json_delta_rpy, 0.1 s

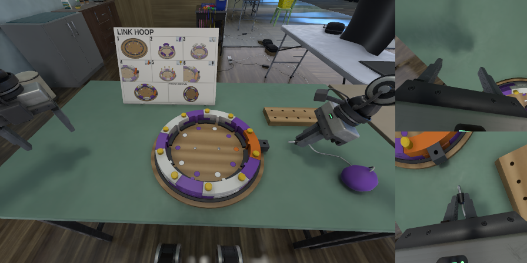R 427 -317 54, 11 35 -93, 98 -22 4, 15. L 360 390 131, 0 0 -100, 69 -72 0, 83. Base. Head 2 47. Camera 119 2 416, 68 2 -73, 3 -100 0

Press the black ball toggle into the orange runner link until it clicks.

{"right": {"position": {"x": -1.8, "y": 14.9, "z": 8.2}, "rotation": {"roll": -9.1, "pitch": 0.4, "yaw": 1.6}, "grip": 0.00}}
